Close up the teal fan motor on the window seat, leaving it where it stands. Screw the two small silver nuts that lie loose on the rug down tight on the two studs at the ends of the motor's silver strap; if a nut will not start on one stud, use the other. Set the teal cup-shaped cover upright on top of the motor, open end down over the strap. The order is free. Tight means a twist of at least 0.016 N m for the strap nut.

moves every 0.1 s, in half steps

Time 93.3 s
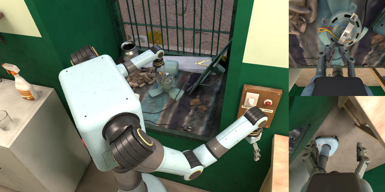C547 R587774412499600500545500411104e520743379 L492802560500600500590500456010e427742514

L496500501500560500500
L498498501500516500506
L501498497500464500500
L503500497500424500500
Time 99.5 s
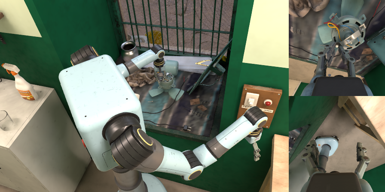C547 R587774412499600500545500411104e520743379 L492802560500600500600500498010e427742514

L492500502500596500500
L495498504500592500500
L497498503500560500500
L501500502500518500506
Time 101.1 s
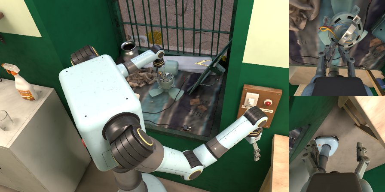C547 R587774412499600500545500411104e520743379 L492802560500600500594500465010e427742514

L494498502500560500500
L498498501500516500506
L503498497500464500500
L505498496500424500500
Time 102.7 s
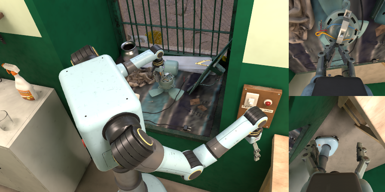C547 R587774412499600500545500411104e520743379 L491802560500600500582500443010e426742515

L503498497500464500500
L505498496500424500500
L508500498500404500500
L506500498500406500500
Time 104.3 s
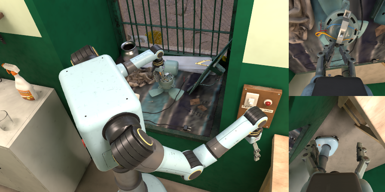C547 R587774412499600500545500411104e520743379 L492802560501600500583500445016e426742515

L506500498498404501500
L506500498498406501500
L504500499500440500500
L502500499500478500493
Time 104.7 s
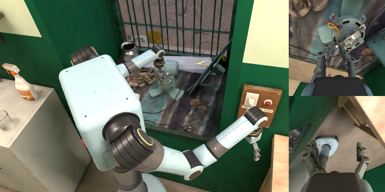C547 R587774412499600500545500411104e520743379 L493802560500600500600500508016e428742514

hold
L498498501500506500500
L496498501502540499500
L494498502502578499500
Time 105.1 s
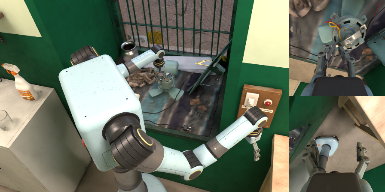C547 R587774412499600500545500411104e520743379 L493802560500600500600500505010e427742514

L494498502502596499500
L494498502500594500500
L497498503500560500500
L501498502500516500506
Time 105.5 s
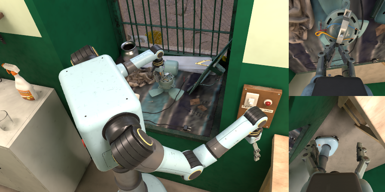C547 R587774412499600500545500411104e520743379 L491802560500600500582500443010e426742515

L504498499500464500500
L505500496500424500500
L505500496500404500500
L506500498500406500500
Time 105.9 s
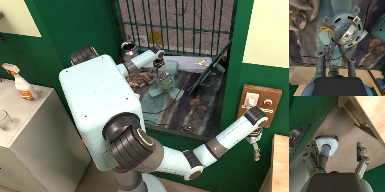C547 R587774412499600500545500411104e520743379 L492802560500600500598500482016e427742514

L504500499500440500500
hold
L500498500500496500500
hold
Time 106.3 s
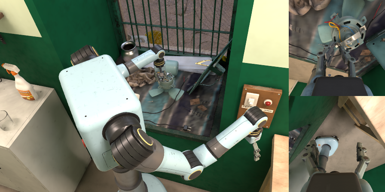C547 R587774412499600500545500411104e520743379 L493802560500600500600500509016e428742514

hold
hold
L498500501500506500500
L498500501500510500493
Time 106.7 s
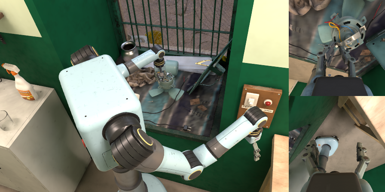C547 R587774412499600500545500411104e520743379 L493802560500600500600500508016e428742514

L498500501500508500500
L498500501500510500500
L496500499500540500500
L494500500500576500500
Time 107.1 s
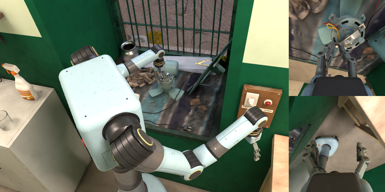C547 R587774412499600500545500411104e520743379 L492802560500600500600500493016e428742514

L492498500500596500500
L492498502500592500500
L494498502500560500500
L498498501502516499505
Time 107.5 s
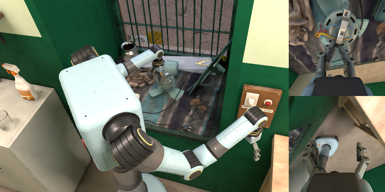C547 R587774412499600500545500411104e520743379 L491802561500600500579500439011e426742515

L501498497500464500500
L505498496500424500500
L508498498500404500500
L508500498500406500500
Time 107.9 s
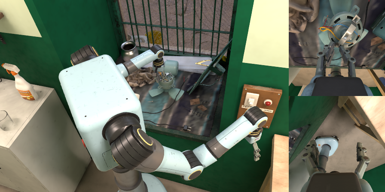C547 R587774412499600500545500411104e520743379 L492802560500600500597500478016e427742514

L504500499500440500500
L502500499500476500493
hold
L497500499500508500500
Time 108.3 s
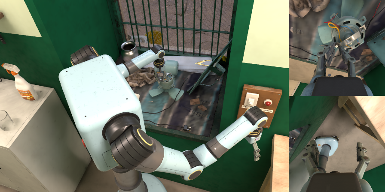C547 R587774412499600500545500411104e520743379 L493802560500600500600500505011e428742514

L496498499500542500500
L494498502500576500500
L492498502500596500500
L492498502500592500500
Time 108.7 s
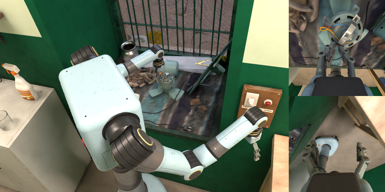C547 R587774412499600500545500411104e520743379 L492802560500600500592500460010e427742515

L496498501500560500500
L500498500500518500506
L502498499500464500500
L505498496500422500500
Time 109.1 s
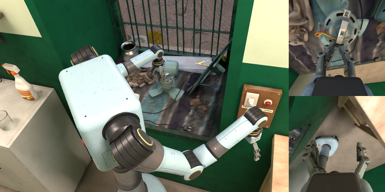C547 R587774412499600500545500411104e520743379 L491802561500600500584500446016e426742515

L507500496500404500500
L508500498500408500500
L504500499500440500500
L500500500500476500493
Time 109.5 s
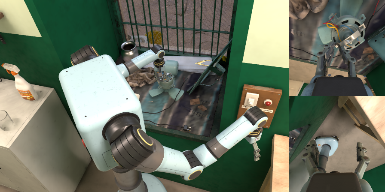C547 R587774412499600500545500411104e520743379 L493802560500600500600500503016e428742514

hold
L498498501500508500500
L498498501500540500500
L494498502500576500500
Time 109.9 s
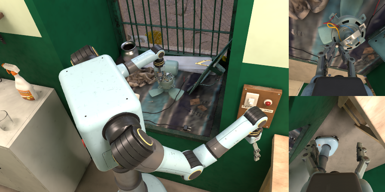C547 R587774412499600500545500411104e520743379 L492802560500600500600500494011e428742514

L492498502502596499497
L492498502502594499500
L496498501500560500500
L499498498500516500506
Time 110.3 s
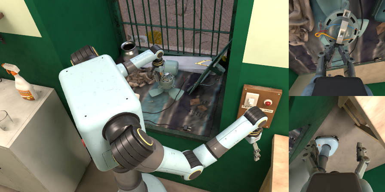C547 R587774412499600500545500411104e520743379 L491802561500600500579500439010e426742515

L501498497500464500500
L505498496500424500500
L508500498500404500500
L508500498500406500500
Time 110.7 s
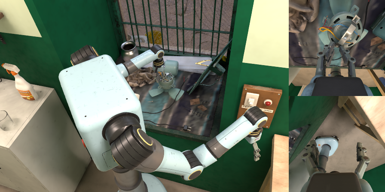C547 R587774412499600500545500411104e520743379 L492802560500600500597500478016e427742514

L504500499500440500500
L500498500499476498493
hold
L497500499500508500500
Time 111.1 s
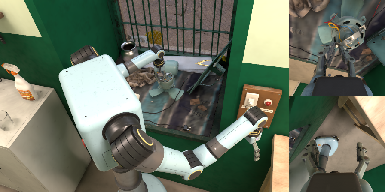C547 R587774412499600500545500411104e520743379 L493802560500600500600500505011e427742514

L496500499500542500500
L494500500500576500500
L492500502501596502500
L493500504501592502500
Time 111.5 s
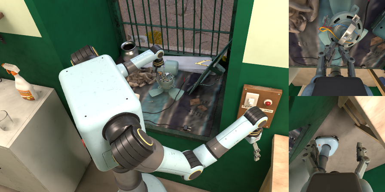C547 R587774412499600500545500411104e520743379 L492802560500600500592500460010e427742515

L497500503500560500500
L498500501500516500506
L501500497500464500500
L505500496500424500500
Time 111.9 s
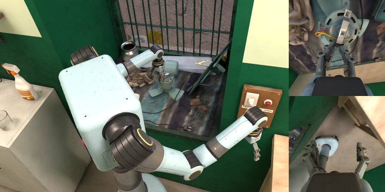C547 R587774412499600500545500411104e520743379 L491802561500600500585500447016e426742515

L508498498500404500500
L508498498500406500500
L504500499500440500500
L502500499500478500493
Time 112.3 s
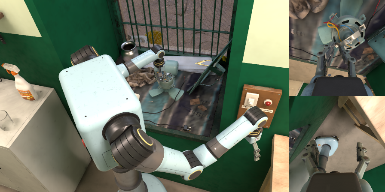C547 R587774412499600500545500411104e520743379 L493802560500600500600500500016e428742514

hold
L498498501500508500500
L496500501500540500500
L494500500502576499500
